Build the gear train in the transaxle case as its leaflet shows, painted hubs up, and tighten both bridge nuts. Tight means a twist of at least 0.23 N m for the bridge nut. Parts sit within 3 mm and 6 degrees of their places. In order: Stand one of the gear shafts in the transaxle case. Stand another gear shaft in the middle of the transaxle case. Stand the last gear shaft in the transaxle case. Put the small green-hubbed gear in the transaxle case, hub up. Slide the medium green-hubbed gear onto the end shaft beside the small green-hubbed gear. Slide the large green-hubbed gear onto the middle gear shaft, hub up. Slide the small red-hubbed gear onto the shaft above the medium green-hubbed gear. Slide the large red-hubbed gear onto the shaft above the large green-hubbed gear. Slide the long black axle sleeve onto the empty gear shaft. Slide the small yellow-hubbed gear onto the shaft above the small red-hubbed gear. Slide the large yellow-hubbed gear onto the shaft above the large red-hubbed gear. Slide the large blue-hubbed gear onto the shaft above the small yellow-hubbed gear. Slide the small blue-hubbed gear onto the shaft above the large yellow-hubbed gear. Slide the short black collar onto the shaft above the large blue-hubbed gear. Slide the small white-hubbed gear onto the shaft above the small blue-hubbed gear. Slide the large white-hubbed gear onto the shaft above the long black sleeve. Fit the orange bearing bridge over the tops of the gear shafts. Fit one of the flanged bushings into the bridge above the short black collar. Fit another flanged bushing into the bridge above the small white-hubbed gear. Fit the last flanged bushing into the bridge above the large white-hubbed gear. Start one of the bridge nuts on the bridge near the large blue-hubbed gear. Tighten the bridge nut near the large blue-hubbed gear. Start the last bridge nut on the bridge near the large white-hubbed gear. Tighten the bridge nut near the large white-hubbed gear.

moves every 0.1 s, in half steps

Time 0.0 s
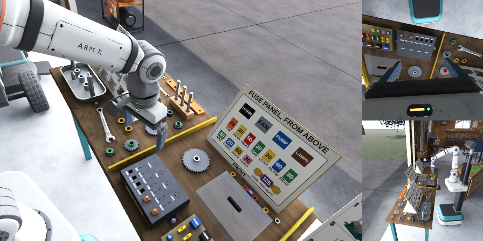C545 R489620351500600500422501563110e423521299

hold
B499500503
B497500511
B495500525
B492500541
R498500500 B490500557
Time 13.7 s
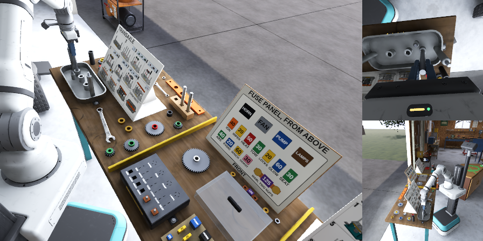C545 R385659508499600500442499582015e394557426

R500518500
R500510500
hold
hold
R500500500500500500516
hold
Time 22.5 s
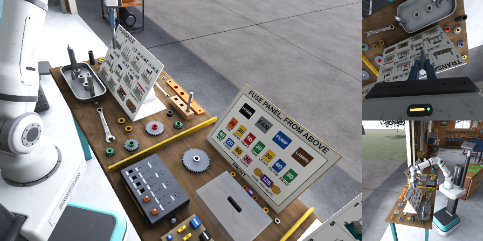C545 R436614497501600500467500594015e417540408

R383586501500474502500
R383586498500476500500
R384586493500478500500
R386586491500478500500
R388586491500480502500
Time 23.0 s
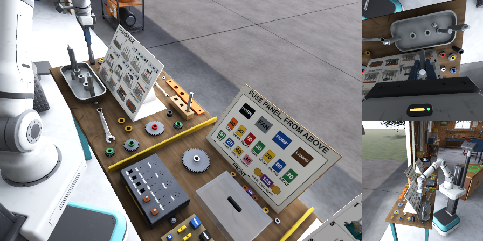C545 R407636497501600500448500585015e405542411

R396582490500484502500
R425572493500490500500
R457556495
R484530498
R496510498500500502500
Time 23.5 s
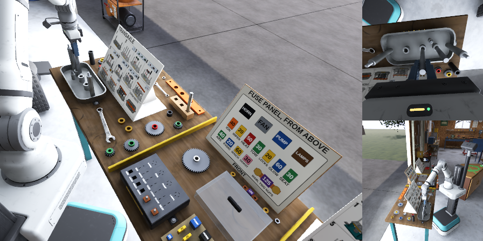C545 R393651496500600500443500582015e398546415

hold
hold
hold
R500508498
R500520498
R500526498498500500500
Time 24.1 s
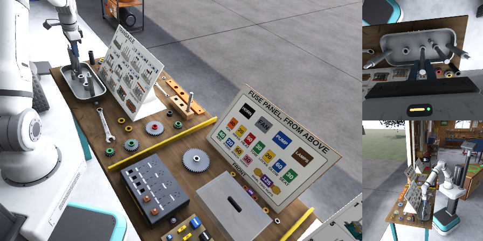C545 R393653495500600500442500582015e398546416

R500526500
R500524500
R500522500
R500522498
R500520498
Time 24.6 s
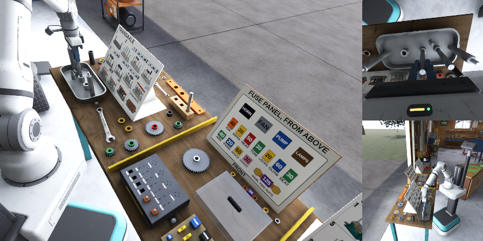C545 R393659496500600500442500582015e398549419

R500512498
hold
hold
R500500500500500500516
hold
hold
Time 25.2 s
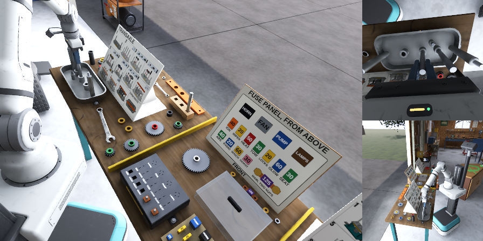C545 R393661496500600500442500582019e398550420

hold
hold
hold
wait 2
R500478500
R504452498
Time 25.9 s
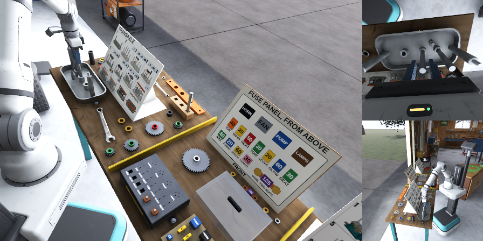C545 R393658496500600500442500582031e398549419

R517426494500502500500
R541418485500504500497
R576426475500510500500
R607444465500516500500
R624456459498522500500
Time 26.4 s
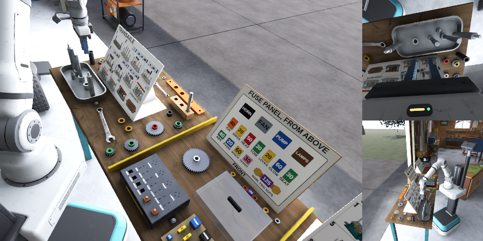C545 R410641490499600500450499586028e404540409

R628458459498524500500
R628458457500526500500
R626458457500528498500
R626458457500530498500
R626458459500532498500
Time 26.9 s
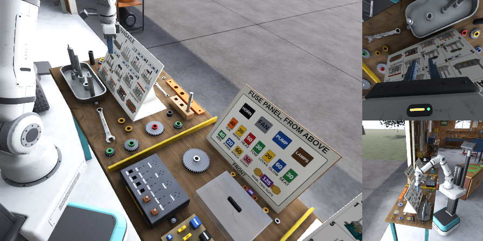C545 R442631479499600500472499596028e416535399

R628458459498532500500
R628458459498534500500
R628460459500534498500
R626462459500534498500
R628472457500534498500
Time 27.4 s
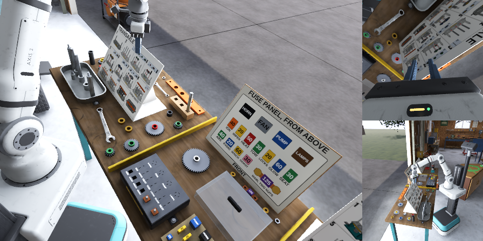C545 R474621468499600500501500600028e427534393

R630482459500534498500
R632492456500532498500
R632498456500530498500
R628520457498528500500
R622542460498526500500
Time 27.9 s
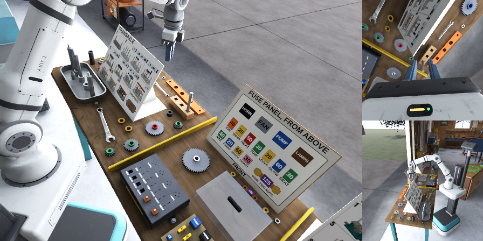C545 R506621456499600500528500596028e442539392

R612566463500522498500
R603582466500518498500
R593592469500514498500
R584594474500512498500
R556580481
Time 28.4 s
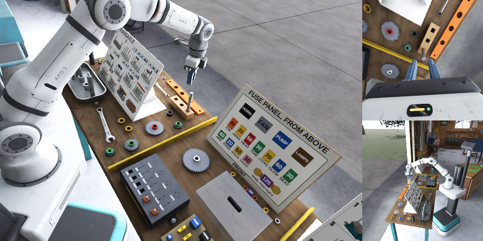C545 R531643448500600500541501591028e460552395

R527562489
R506532497
R502512500
R500500500500502500500
hold
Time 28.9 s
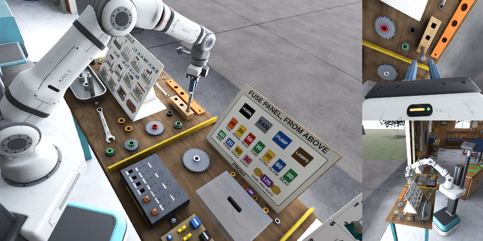C545 R533649447500600500542500591028e464556396

hold
hold
R498520500
R498540500
R500556500
R500554500
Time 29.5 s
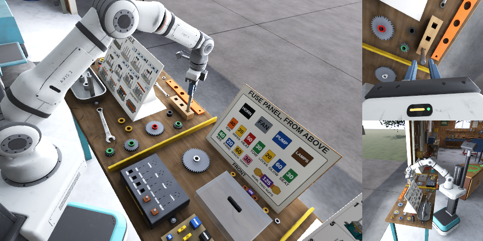C545 R532655448500600500542500591028e465558397

R500552500
R500544500
R500528500
hold
hold
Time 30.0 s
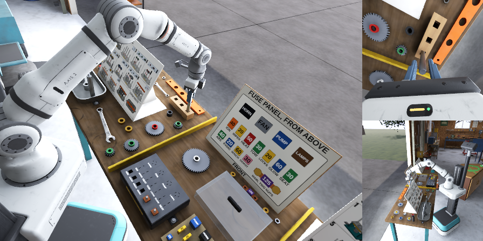C545 R533664448500600500542500591028e467562399

R500498500502500500472
R500500500
hold
hold
hold
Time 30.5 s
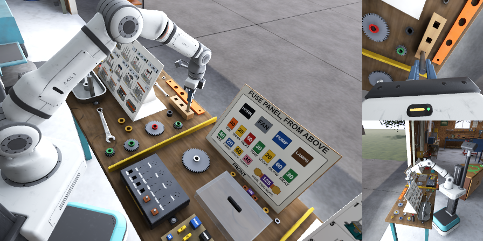C545 R532664448500600501542499591016e467562399

hold
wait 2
R500474500
R496448498500498500500
R477420489500496500500
R449412476500494500500
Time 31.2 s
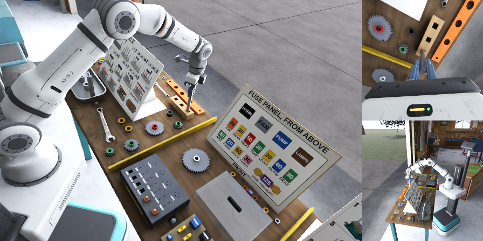C545 R531656447501600501541499591015e464557396

R413420460498488502500
R388436451498482500500
R371452449498478500500
R365456451500474500500
R364460455500472502500
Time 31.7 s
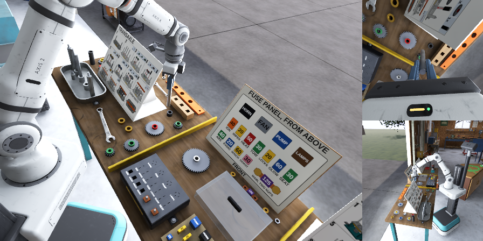C545 R504641436501600500526500597015e443535384

R361464462500470502500
R358466472500468502500
R355466485498466500500
R357466501498464500500
R357466517500464502500
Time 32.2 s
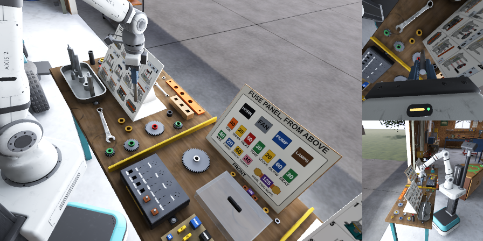C545 R468632431501600500498500600015e419524370

R361466536500464502500
R365466552500464502500
R373468569500464502500
R379468583500466502500
R386468594500468502500
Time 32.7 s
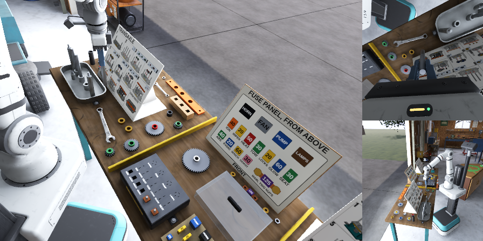C545 R436624445501600500468500595015e409522367

R393470601500470502500
R401480604500472502500
R409498601500476502500
R426544587502482502500
R442588571502486500500
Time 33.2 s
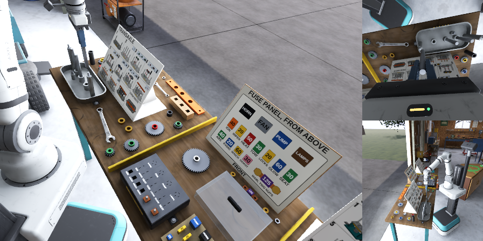C545 R413623469500600500448500585015e406527385

R452618558500490500500
R460622551500492500500
R470602538
R482572522502496502500
R493536509
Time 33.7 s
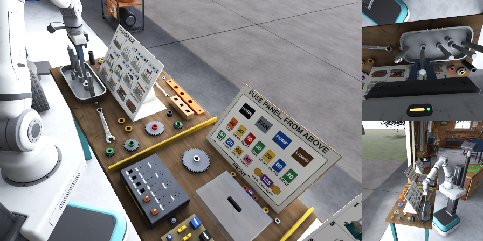C545 R404649480500600500442500582015e403537404

R498514502
hold
hold
hold
R500508500
R500520500498500500500
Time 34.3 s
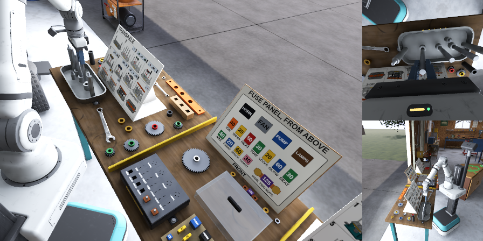C545 R404651480500600500442500581015e403538406

R500526500
R500524500
R500522498
R500522498
R500522500
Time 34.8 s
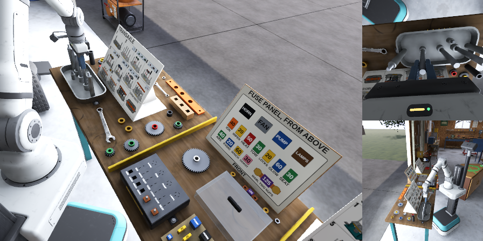C545 R404658480499600499442500581015e403540409

R500522500
hold
hold
hold
R500500500500500502516
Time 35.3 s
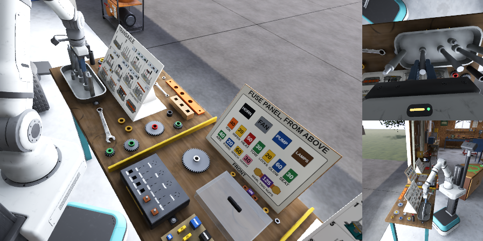C545 R404661480499600499442500581015e403542411

hold
R500500498500500500500
hold
hold
hold
hold
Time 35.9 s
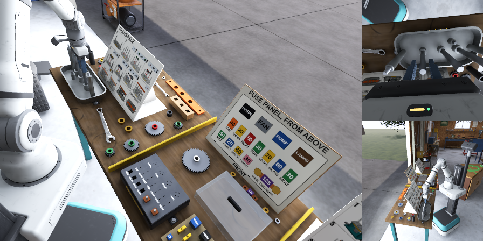C545 R404661480499600499442500581031e403542411

hold
R500478500
R502454498
R511428489500502500500
R525422475500506500500
R552438448500512500500
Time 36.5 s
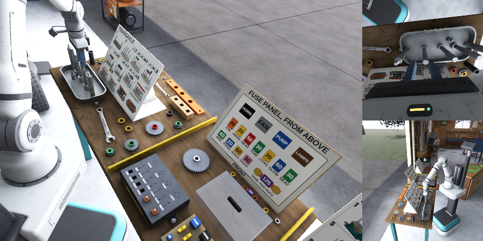C545 R406649478499600500443500582031e404536403

R576468423500520500500
R592496407500528500500
R594516405500532500500
R585548414498530500500
R574576423498526498500
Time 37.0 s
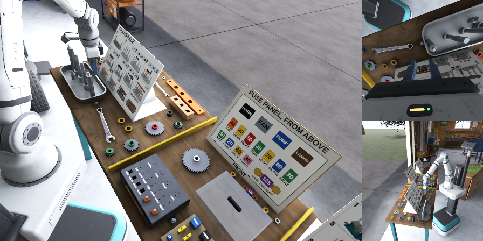C545 R427649456498600500463499593031e412529389

R567594432498520498500
R559592439500516498500
R547572450500512500500
R532550466500508500500
R516526482
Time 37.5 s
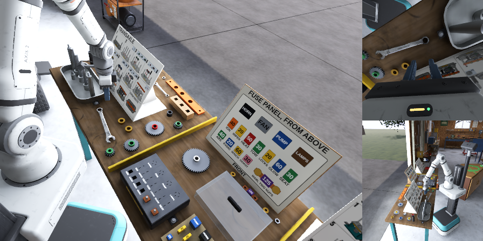C545 R440669443498600500476500597031e421533395

hold
hold
hold
hold
B497500498
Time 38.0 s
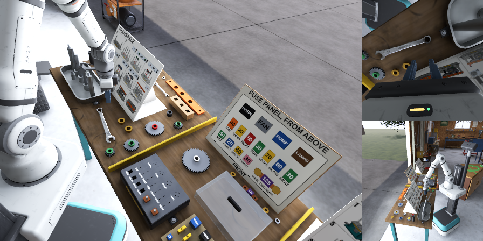C545 R440670442499600500476500597031e422534395

B487500493
B473500485
B461501477
R501496494 B455501471
B456500469
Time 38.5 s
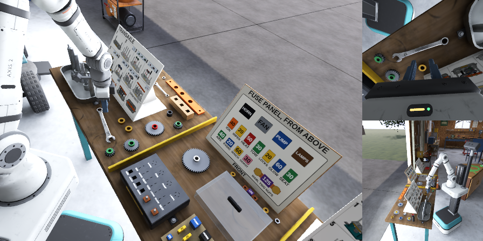C545 R441670424499600500480500598031e420534381

B463500470
B474500474
hold
R498502504
hold
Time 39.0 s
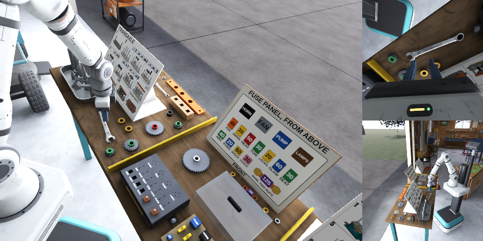C545 R444670414499600500484500599031e421534369

hold
hold
hold
hold
R509502487500514496508 B500500500
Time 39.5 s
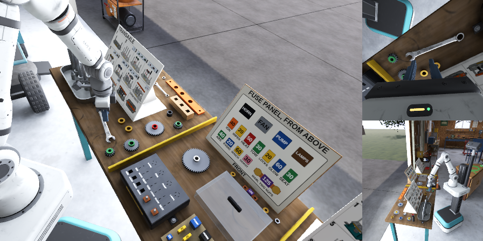C545 R444670413499600500485500599031e421534369

R517502470501528490500
R532504464500546484500
R542504467500560480500
R549506470495568478500
R544506467493572479500
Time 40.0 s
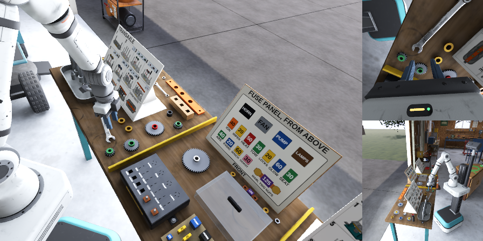C545 R454671405513599495531500595039e422533367

R533506456489578477500
R518504444485584476500
R503504435481586478500
R490506433480584480500
R484514435480572486500
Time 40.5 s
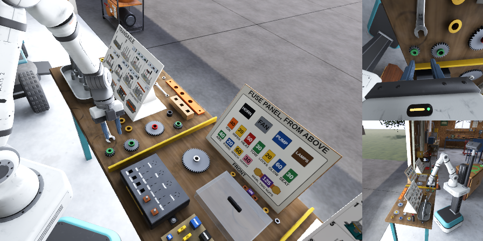C545 R456673390518593469586500551039e424535370

R481526444483556492500
R486538463489532495500
R492544483496514498500
R496532496
hold
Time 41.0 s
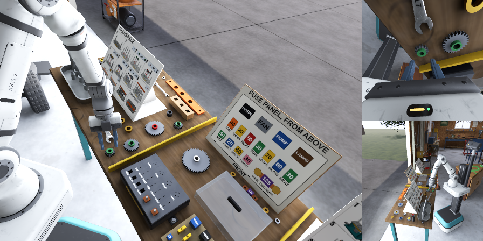C545 R453681384513591460595500532039e428541378

R500500500500500500500
hold
hold
R500516500
R498530500
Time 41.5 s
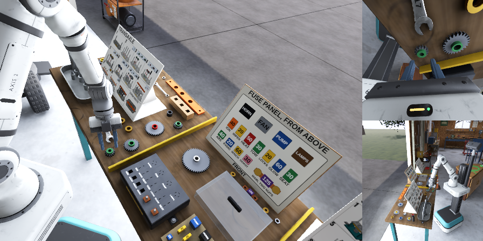C545 R453683384513591460595500532039e429542379

R498538500
R500534500
R500522498
hold
hold
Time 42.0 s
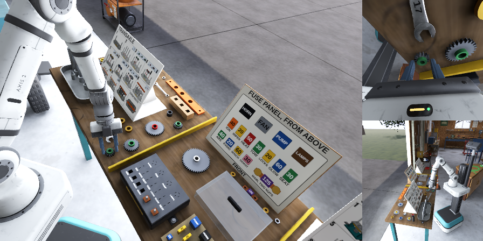C545 R453689384513591460595500532039e431547384

R500500498500500498461
R500500500
R500500500500500500500
hold
hold
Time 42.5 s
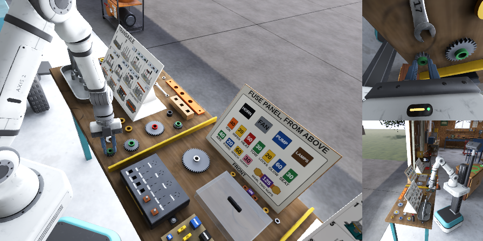C545 R453689384514591460595500532025e431547384

hold
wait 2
R498476502
R495450507500498500500
R479428531500490500500
R461424561500480500500
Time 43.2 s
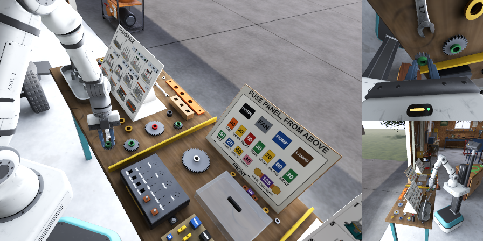C545 R450678388516591461593500537025e427541379

R442432593500468500500
R432444609500460500500
R429450615500452500500
R429450617500446502500
R429450617500440502500
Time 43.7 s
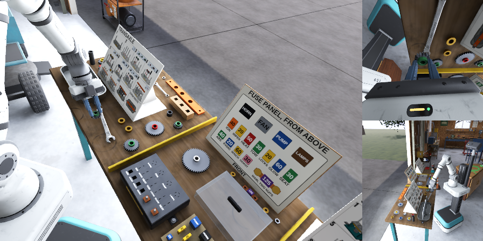C545 R434664415530591470572500570025e409537378

R429450619500438500500
R427450619500434500500
R428452621500432500500
R428452621500432500500
R426452621500432500500
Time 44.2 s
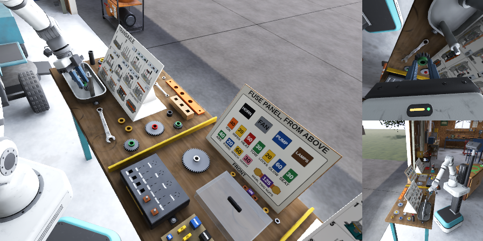C545 R415651446542590490521500598025e396538381

R424452622502432502500
R424456622502432502500
R422464624502436502500
R420474626500438500500
R418488628500444500500
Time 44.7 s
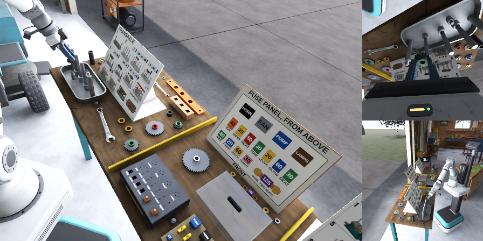C545 R396642478540591514465501594025e387544388

R420502624502450500500
R430532609502460502500
R443562585502472502500
R470600550502484502500
R490620521502494500500
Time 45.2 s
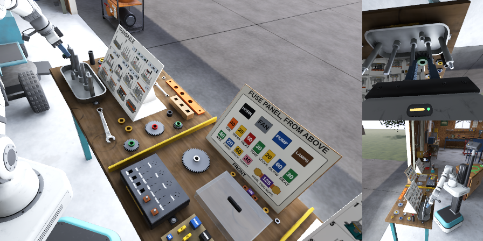C545 R382656499535591524442500581025e380561402

R500610502
R502578498
R502540498
hold
hold
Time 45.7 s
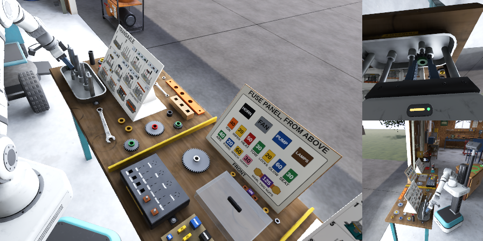C545 R382670499535591525442500582025e379569408

hold
R504510502
R507522505
R507530505
R502528502
R502524498
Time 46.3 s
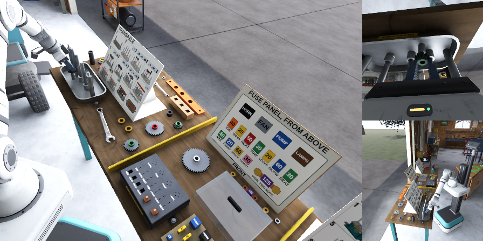C545 R383675500535591524442500582025e379572410

R500524500
R500514500
hold
hold
R502500500500500500510
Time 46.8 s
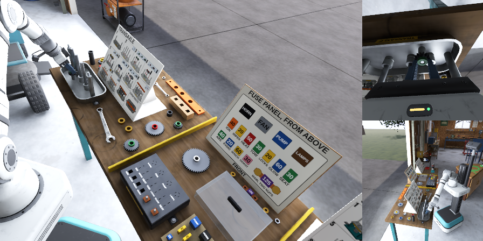C545 R383678500535591525442500582025e379573410

hold
hold
hold
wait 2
R498478500
R498448500
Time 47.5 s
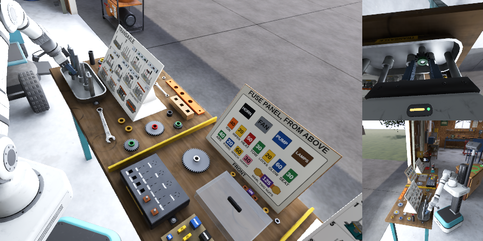C545 R383677500535591524442500582035e379573410

R500408500
R502382498
R507372491500502500500
R520384478498506502504
R546418448495516507500
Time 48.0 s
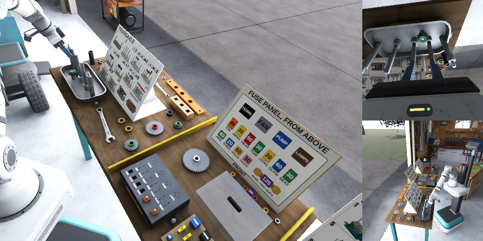C545 R384650498535591524443500582035e382559401

R573452419491528513500
R591478399490538517500
R598492394490544519500
R600498394490548521500
R601500398493552525500
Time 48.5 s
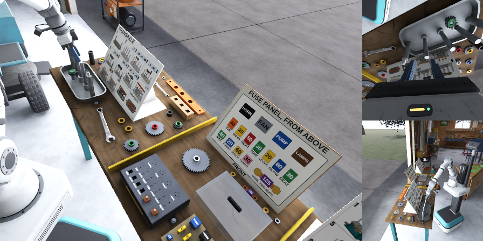C545 R406644474526596508472499596039e395544388

R603498401495558529500
R606498407498560530500
R609496415499562530500
R612496423502564532500
R615496430508564531500
